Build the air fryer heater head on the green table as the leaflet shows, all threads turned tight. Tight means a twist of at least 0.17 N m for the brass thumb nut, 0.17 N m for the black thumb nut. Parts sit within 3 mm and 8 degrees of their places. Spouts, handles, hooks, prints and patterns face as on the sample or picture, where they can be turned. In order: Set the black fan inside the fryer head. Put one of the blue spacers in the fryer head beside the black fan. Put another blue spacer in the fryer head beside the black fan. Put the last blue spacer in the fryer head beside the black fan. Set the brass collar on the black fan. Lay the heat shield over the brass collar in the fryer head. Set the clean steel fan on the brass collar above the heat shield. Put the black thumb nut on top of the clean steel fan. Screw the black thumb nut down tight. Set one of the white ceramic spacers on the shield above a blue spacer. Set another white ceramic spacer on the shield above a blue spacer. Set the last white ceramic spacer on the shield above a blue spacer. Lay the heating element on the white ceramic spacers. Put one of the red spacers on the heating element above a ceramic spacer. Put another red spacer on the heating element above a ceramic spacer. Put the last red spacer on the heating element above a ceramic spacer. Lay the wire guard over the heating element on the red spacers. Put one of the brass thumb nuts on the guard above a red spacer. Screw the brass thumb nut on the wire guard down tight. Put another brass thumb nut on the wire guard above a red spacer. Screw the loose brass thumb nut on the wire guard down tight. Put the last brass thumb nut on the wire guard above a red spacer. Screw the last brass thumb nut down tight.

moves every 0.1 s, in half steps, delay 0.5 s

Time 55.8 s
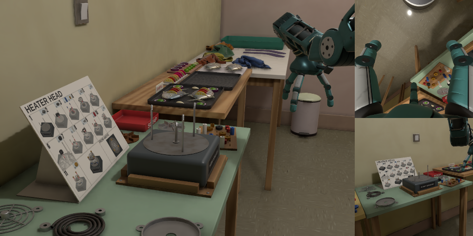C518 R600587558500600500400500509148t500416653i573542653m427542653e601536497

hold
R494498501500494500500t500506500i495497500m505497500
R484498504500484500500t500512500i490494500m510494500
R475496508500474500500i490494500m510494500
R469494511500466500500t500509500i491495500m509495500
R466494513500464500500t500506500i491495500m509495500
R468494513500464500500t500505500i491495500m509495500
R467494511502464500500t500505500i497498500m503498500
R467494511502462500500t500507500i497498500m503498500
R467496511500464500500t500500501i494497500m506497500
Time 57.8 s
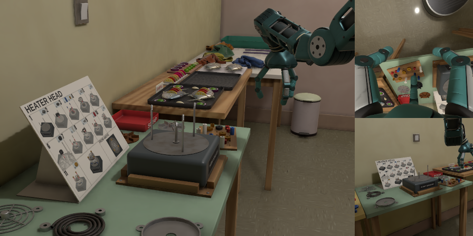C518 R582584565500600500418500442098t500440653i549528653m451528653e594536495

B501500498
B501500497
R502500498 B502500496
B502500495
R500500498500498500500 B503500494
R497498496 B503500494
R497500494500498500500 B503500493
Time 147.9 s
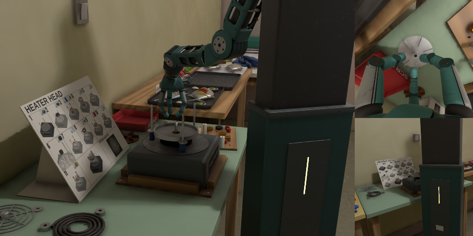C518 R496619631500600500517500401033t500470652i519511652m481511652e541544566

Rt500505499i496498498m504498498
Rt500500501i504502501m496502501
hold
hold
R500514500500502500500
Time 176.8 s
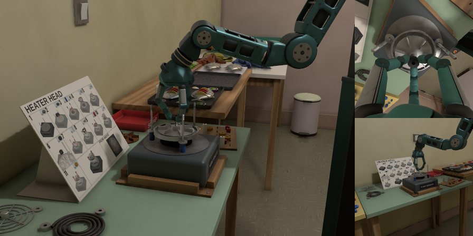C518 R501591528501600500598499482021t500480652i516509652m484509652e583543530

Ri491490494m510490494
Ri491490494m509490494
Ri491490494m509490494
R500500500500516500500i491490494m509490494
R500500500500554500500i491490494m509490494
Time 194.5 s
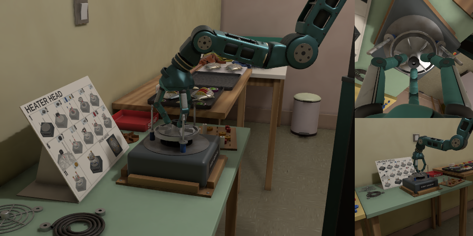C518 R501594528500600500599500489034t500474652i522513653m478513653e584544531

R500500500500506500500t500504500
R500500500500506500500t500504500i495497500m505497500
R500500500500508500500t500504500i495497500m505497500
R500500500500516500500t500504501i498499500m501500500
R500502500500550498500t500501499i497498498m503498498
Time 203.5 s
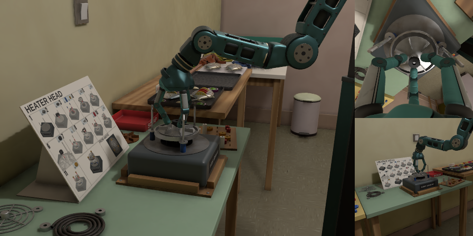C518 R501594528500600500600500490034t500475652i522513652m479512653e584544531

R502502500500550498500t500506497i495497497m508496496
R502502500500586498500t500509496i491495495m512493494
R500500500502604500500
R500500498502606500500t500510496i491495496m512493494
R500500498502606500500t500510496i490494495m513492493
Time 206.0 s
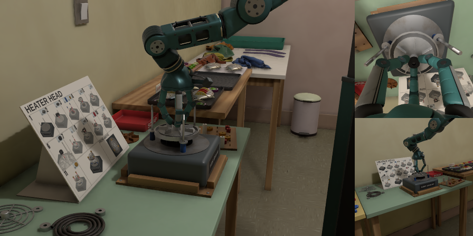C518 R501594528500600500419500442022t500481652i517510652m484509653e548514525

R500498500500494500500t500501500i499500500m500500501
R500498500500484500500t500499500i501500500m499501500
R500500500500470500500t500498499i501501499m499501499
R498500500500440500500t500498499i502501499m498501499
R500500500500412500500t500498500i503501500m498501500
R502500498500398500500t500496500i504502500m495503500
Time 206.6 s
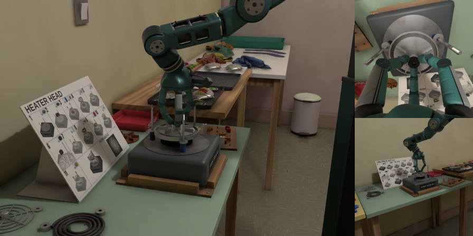C518 R501594528500600500419500441022t500480653i517510652m484509653e548513525

R504502499500396500500m496502500
R502500500500396500500t500498500
R502500500500396500500
R500500500500396502500
R502502502500396502500
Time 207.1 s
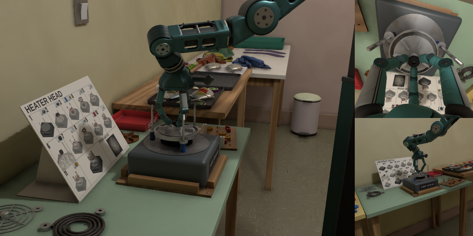C518 R501594528500600500451500413027t500477653i519511652m481511653e556522523

R502500502500396500500
R500500502500396500500
R500500502498396500500
R500500502498402500500
R498500502500438502500
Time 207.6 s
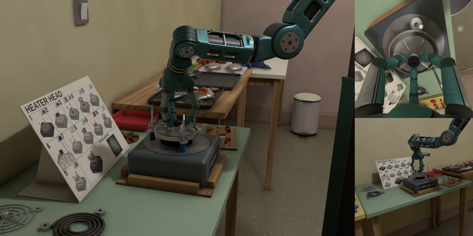C518 R501594528501600500542500409035t500474653i522513652m478513653e573537524

R498500500500476502500
hold
R502500500500500500500
hold
Rt500504500i499499501m503498500
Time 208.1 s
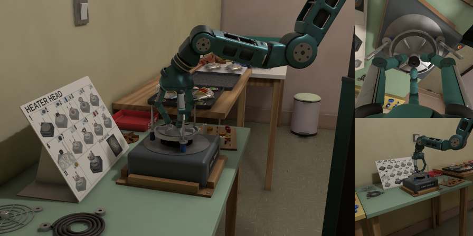C518 R501594528501600500598499479035t500474653i522513652m478513653e583543530

R500500500500502500500t500506500i497498501m505497500
R500500500500504500500t500506500
R500500500500506500500t500506500i495497500m505497500
R500500500500506500500t500506500i495497500m505497500
R502500500500508500500t500501499i495497499m501499499
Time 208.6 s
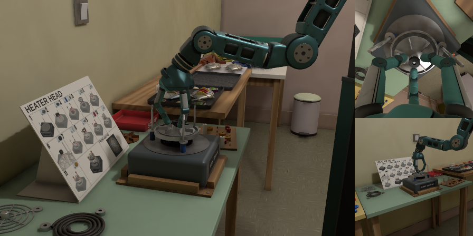C518 R501594528500600500600500490035t500474653i522513652m478513653e584544531

R502500500500516500500t500504498i496498498m504497498
R502502500500550498500t500508496i492495496m509495495
R500502498500584498500t500510496i491495495m511494495
R500500498502602500500
R502500498502606500500t500510496i490494495m512493494
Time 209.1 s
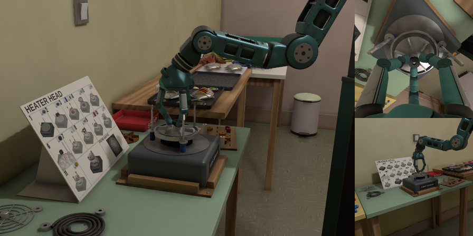C518 R501594528500600500599500487023t500481654i519511653m482510653e584544531

R500500498500606500500t500511495i489493494m513492493
R500500498500606500500i488493494m513492493
R500500498502608498500m513492493
R500498498500608498500
R500498498500606498500m513492493
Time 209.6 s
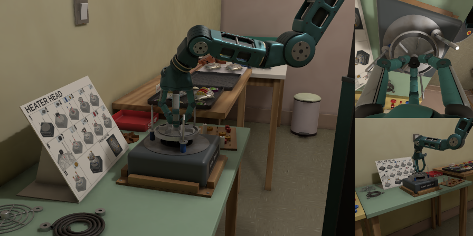C518 R501594528500600500579499438021t500482653i517510652m483510653e580541527

R498498498500606498500
R498498498500606498500
R498498498500600500500
R500498500500564500500
R500498500500526498500
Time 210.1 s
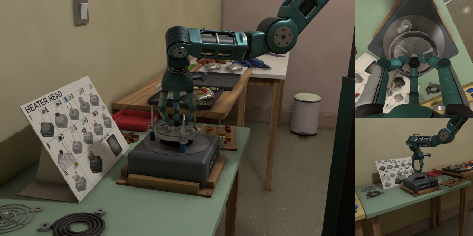C518 R501594528500600500494500400021t500482653i517510652m483510652e565531523

hold
R500498500498500500500
hold
hold
R498498498500498500500t500508497i491495496m510493496
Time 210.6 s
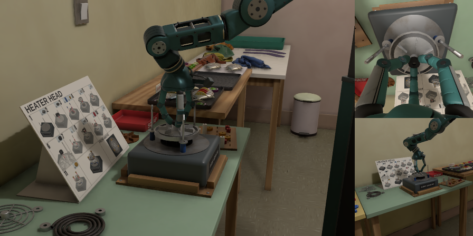C518 R501594528500600501421500438021t500482653i517510652m484509652e549515525

R498498498500494500500t500503499i497498499m503498499
R498498500500484500500t500499500i501500500m499500500
R500500500500470500500i501501500
R498500498498440500500t500498499i501501499m498501499
R500500498498414500500t500498499i502501499
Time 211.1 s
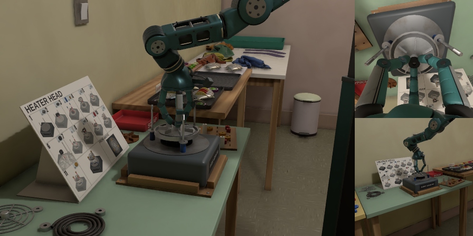C518 R501594528500600500420500440021t500482653i517510652m483510652e549514525

R500500500500400502500t500494500i505503500m495503500
R502500500500396502500i504502500m496502500
R502500500500396500500t500496500i502501500
R502500500502396500500t500499499
R502502500500396500500
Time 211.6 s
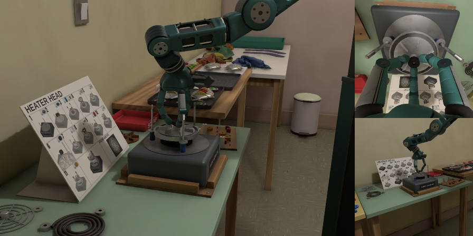C518 R501594528500600500431500427025t500480653i519511653m482510653e553519524

R502502500500396500500t500501500
R500500502500396500500
R500500502500396502500
R502500502498398502500
R502500502500404500500
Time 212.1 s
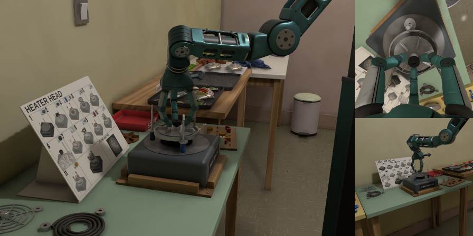C518 R501594528500600500525500403035t500474653i522513652m478513652e570535524

R498500502500438502500
R498500500500476502500
hold
hold
hold
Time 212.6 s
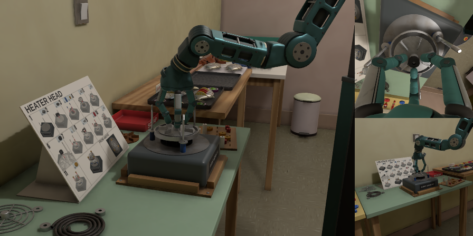C518 R501594528501600500593499463034t500475653i522513652m478513652e583543529

R500500502
Rt500505500i496498500m504498500
R500500500500504498500
R500500500500506498500t500505500m504498500
R500500500500506500500t500505500i496498500m504498500
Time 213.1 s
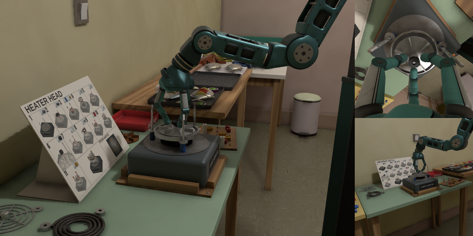C518 R501594528500600500600500490034t500475653i522513652m478513652e584544531

R500500500500506500500t500505500i496498500m504498500
R502500500500508500500t500500499i496498500m500500499
R502500500500532500500t500503499i498499499m502499499
R502502500500570500500t500507497i494497497m507496497
R500500500500596500500t500510496i493496496m510494496
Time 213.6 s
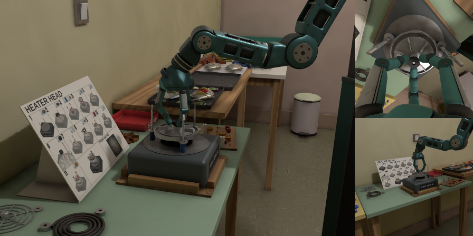C518 R501594528501600500599499487026t500479653i519511652m481511652e584543531

R500500500502606500500t500510496i492495496m511494495
R500500500502608500500t500510495i490494495m511493494
R500500500500608500500t500511495i489494494m512493494
R500498498500606500500
R500498498500606498500
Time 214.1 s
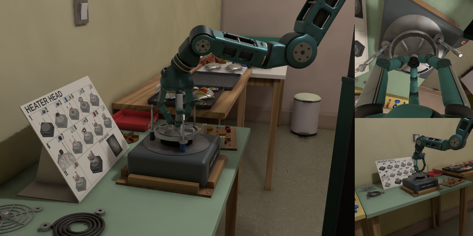C518 R501594528500600499589499454022t500481653i517510652m482510652e583543529

R500498498500608498500
R500498498500608500500
R500498498502606500500
R500498498500606500500
R500498500500584500500
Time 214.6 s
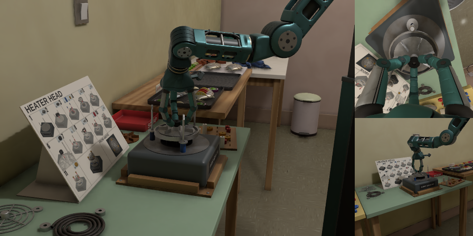C518 R501594528500600500512500401021t500482652i516509652m483510652e570535524

R500498500500544498500
Rt500509496i491494495m510494495
R500498500t500507497i493495496m508495496
hold
R500498500500498500500t500504498i496498498m504497498
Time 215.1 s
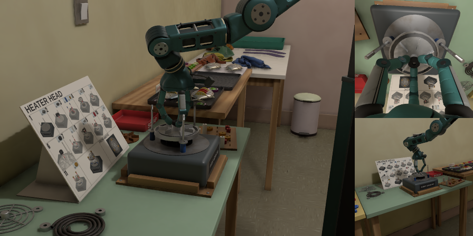C518 R501594528500600500425500433021t500482652i516509652m483510652e552518524

R500498500500496500500t500501500i499500500m501500500
R500498500500488500500t500499500i501500500m499500500
R500498500500480502500t500498500i501501500m499501500
R500500500500456502500t500498499i502501499m498501499
R500500500500424500500t500498500m498501500
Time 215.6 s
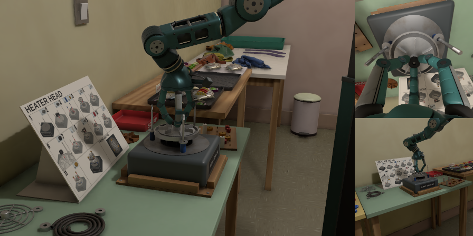C518 R501594528501600500419501442022t500482652i517510652m483510652e547512525

R500502500500404500500t500497500i503502500m497502500
R502502498500396500500m498501500
R502500500500396500500t500497500
R502500500500394500500m499501500
R502500502500394500500
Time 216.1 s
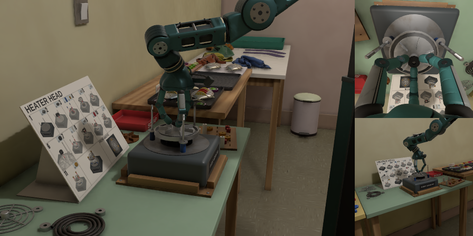C518 R501594528500600500435500424026t500479652i519511652m481511652e551517524

R502500502500396500500
R502500500500396500500
R502500500498396502500
R500500500498396502500
R500500502500396500500
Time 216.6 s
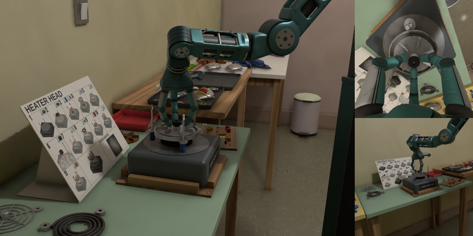C518 R501594528501600500524499403033t500475653i521512652m479512652e568533524

R498500502500418502500
R498500502500458502500
hold
hold
hold
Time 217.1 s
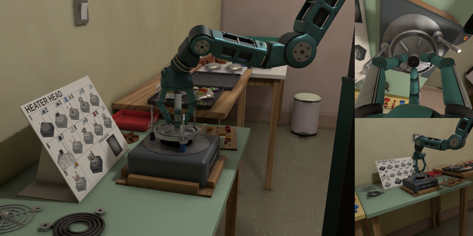C518 R501594528501600500593499463033t500475653i522512652m478513652e582542529

hold
R502502502
R504502501
hold
hold
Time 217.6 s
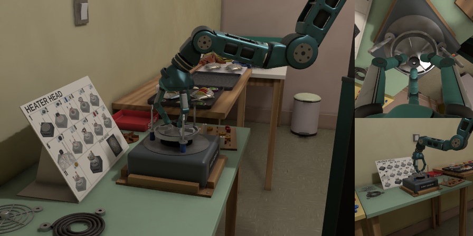C518 R501594528500600500600500490033t500475653i522512652m478513652e584544531

hold
R500500500500502500500t500505500i497498501m503498501
R500500500500504500500
R500500500500506500500t500505500i496498500m504498500
R500500500500506500500t500500499i495497500m505497500
R500500500500508500500i495497500m505497500
R500500500500516500500i495497500m501500500
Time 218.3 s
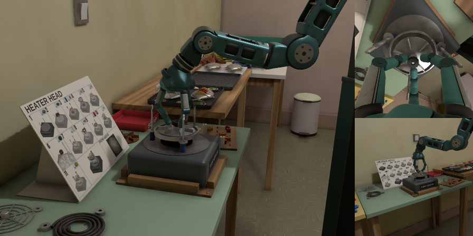C518 R502594528500600500600500490033t500475653i522512652m478513652e584544531

R500500500500550498500i499499499m502499499
R500500500500584498500t500504499i495497497m507496497
R498500498502604500500t500508498i491495495m512493495
R498500498502608500500t500510496i488493493m515491492
R498500500502608500500
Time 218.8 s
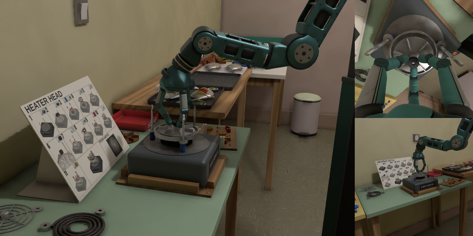C518 R501594528500600500599500485025t500478652i516510653m482510653e584544531

R500500502500608500500
R500498502502608500500i488493494
R498498502502608500500m514492493
R498498500500608500500
R500498502500608500500
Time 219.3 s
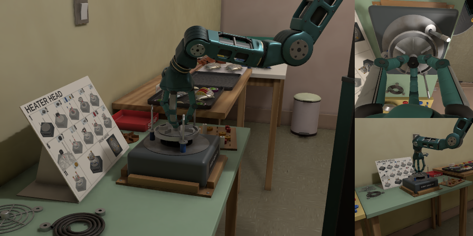C518 R501594528501600500564499424022t500479652i515509652m483510653e577540526

R500498502500608500500
R500498502500602498500
R500498502500566498500
hold
hold
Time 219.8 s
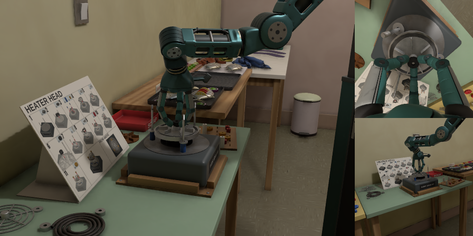C518 R501594528500600500472500404021t500479652i515509652m483510653e561528523

hold
Rt500504498i494497497m507496497
R500500500498494500500t500499500i499500500m501500500
R500500500498484500500i501500500m499500500
R500500500498468502500t500498500i501501500m499501500
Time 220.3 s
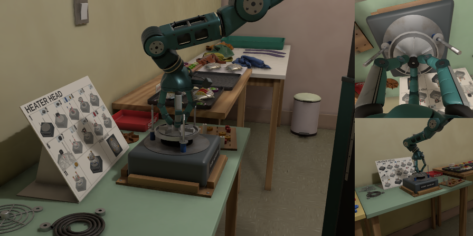C518 R501594528501600501418501443021t500480651i515509652m483510653e547512525

R500502500498438502500t500498500i501501500m498501500
R502502500498410500500t500497500i502501499m498501499
R502502498500396500500t500498500i502501499m497502499
R502500498500394502500t500501500i502501499m498501500
R500500500500394502500t500501500i502501500m498501500
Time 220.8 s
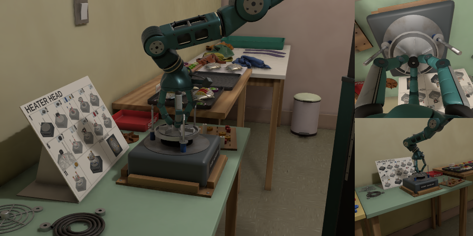C518 R501594528501600500419501441024t500478652i516509653m482510653e548513525

R502500500500396500500t500500501i503502500m498501500
R502500500500396500500t500498501
R500500500500394500500
R500500502500394500500
R500500502500394500500
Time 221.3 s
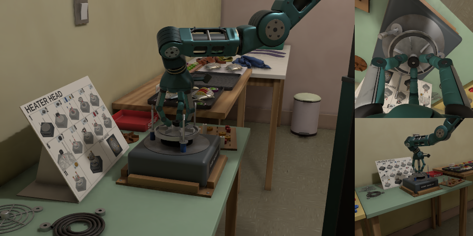C518 R501594528500600499485499401030t500476652i519511652m479512652e563529523

R502500502498394502500
R500500502498402502500
R500500502500438502500
hold
R500502500500496500500
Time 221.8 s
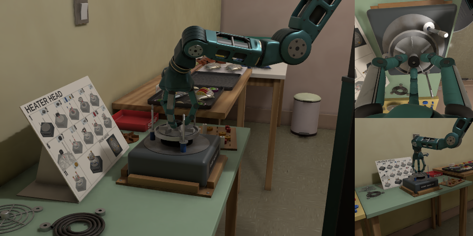C518 R501594528501600500572499431034t500475653i522513652m478513652e578541527

hold
hold
R502500500500502500500t500503500i498499500m502499500
R502500502500504500500t500505500i496498500m504498500
R502500502500506498500t500505500
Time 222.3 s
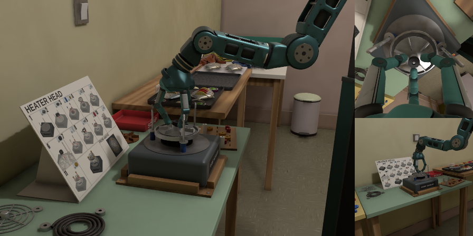C518 R501594528500600500600500490034t500475653i522513652m478513652e584544531

R500500500500506498500t500505500i496498500m504498500
R500500498500508500500t500501500i496498500m504497500
R500500500500516500500i496498500m504498500
R502500500500552500500i501500500m505497500
R502500500500588500500t500509496i493496496m508495496
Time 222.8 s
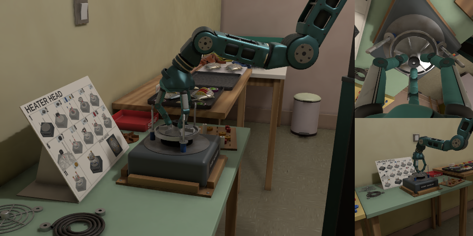C518 R501594528500600500599500489031t500477653i521512652m479512652e584544531

R500500500502608500500t500522489i478487486m522487485
R500500500502612500500t500532481i466480474m534480472
R500498500502612500500t500533479i465479471m536479469
R500498498500612500500t500532480i466480472
R500498498500612500500m536479469
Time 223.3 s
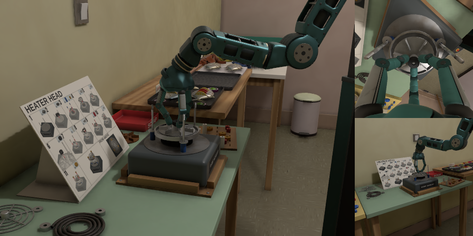C518 R501594529501600500597499478024t500479653i517510653m483510653e583543530

R498498498500612500500t500531481
R498498498500612500500
R498496500500608500500
R500496500500588498500
R500496500500566498500
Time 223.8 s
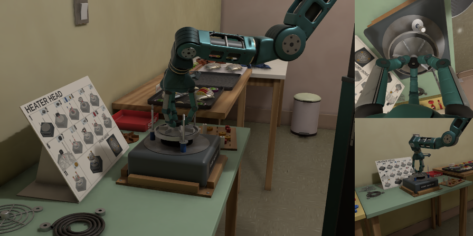C518 R502595529500600500526500404019t500482652i515509651m484509652e571536524

R500496500500552500500
R500496500500542500500
R500496502500526500500
hold
hold
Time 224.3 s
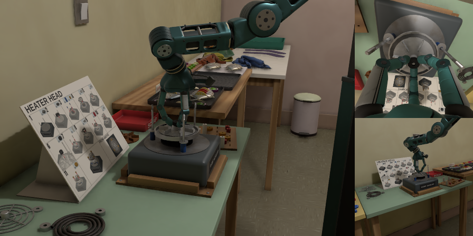C518 R502595528500600500437500422019t500482652i515509651m484509652e554520524

Rt500524487i473484481m529482479
Rt500508496i490494495m511493494
Rt500499500i500500501m500500501
Rt500499500i501500500m499500500
Rt500499500i501501500m499501500
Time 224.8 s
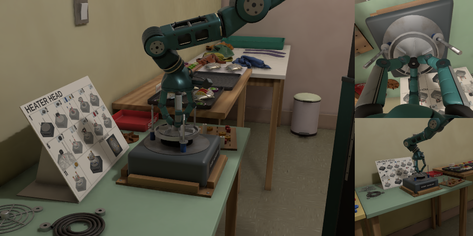C518 R502595528500600500417500445019t500482652i515509651m484509652e548513525

Rt500499499i501501499m499501499
R500500500t500496499i503502499m496502499
Rt500496500i504502499m496503499
Rt500496501i504503500m497502500
Ri502501501
R500500498500498500500
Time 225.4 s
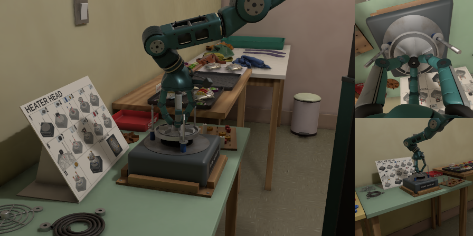C518 R502594528500600500417500445024t500480652i518510652m482510653e548513525

R500500500500484500500
R500500500500464500500
R502502500500436500500
R502500498500412500500
R502500500500400500500
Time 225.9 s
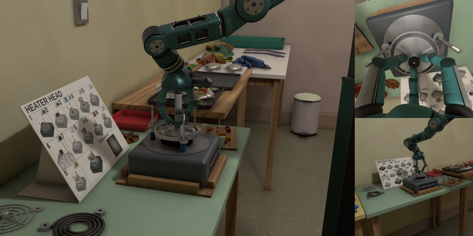C518 R501594529500600500417500445034t500475652i522513652m478513652e548512526

R502500500500398500500
R502500500500398500500
R502500500500398500500
R500500500500400500500
R500500500500400500500
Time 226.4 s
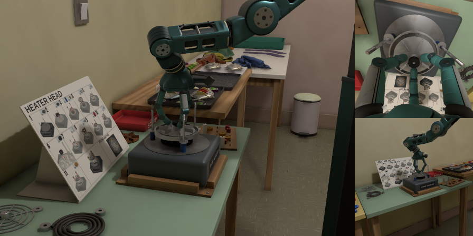C518 R501594528500600500447500415034t500475653i522513652m478513652e556522523

R502500502498398500500
R502500502498398500500
R500500502500398502500
R500500502500406502500
R500500502500440502500
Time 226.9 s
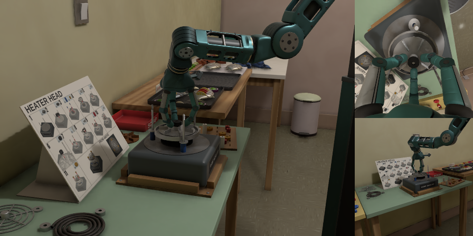C518 R501594528501600500537500407034t500475653i522513652m478513652e572537524

R498500500
R500502500500496500500
hold
hold
R500500500500502500500t500503500i498499500m502499500
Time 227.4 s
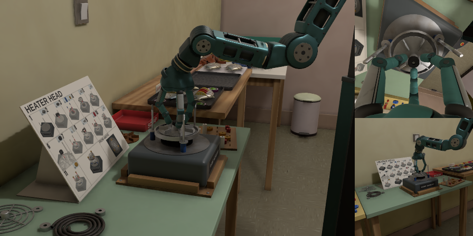C518 R502594528501600500596499472034t500475653i522513652m478513652e583543530

R500500500500504500500t500505500i496498500m504498500
R500500500500506500500t500505500
R500500500500506498500t500505500i496498500m504498500
R500500500500508498500t500505500i496498500m504498500
R502500500500516500500t500501500i496498500m504498500
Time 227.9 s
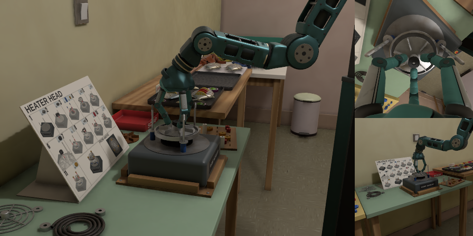C518 R501594528500600500598500482034t500475653i522513652m478513652e584544531

R502500500500548500500t500506497i493496497m506496497
R502500500500582500500t500518490i478487486m521488487
R500500498500600500500t500529483i468481475m532481475
R500500500502604500500t500526485i473484480m528484480
R498498500502604500500t500529483i471483478m530482477
